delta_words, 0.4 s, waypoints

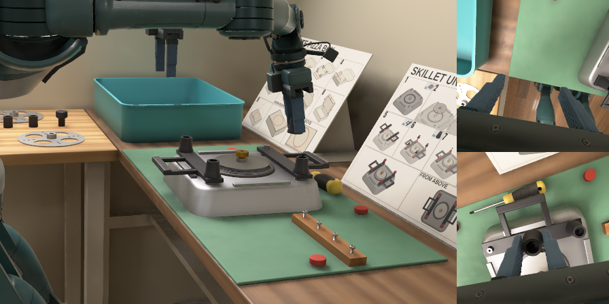R 152 295 1371, 19 98 5, 27 0 -96, 29. L -132 230 1602, 1 100 0, 36 0 -93, 80. Base. Camera 1241, 1 25 97, 100 -6 0

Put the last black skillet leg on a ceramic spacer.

R left 48 down 2 away 89 ccw 6 close 29 L right 0 B500500500
